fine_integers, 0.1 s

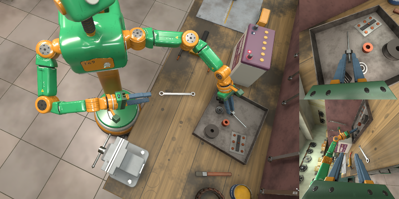R 299 187 161, -7 97 -21, 12 -20 -97, 35. L 380 596 26, 52 31 -80, 50 -87 -1, 17. Camera 636 104 964, -37 10 -92, 19 98 4
29893,18694,16061,-17784,-1568,-272,3457,38010,59562,2598,-27257,-7270,-9166,1745

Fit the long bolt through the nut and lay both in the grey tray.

29900,18690,16058,-17767,-1571,-275,3457,38052,59536,2581,-27264,-7268,-9157,1797
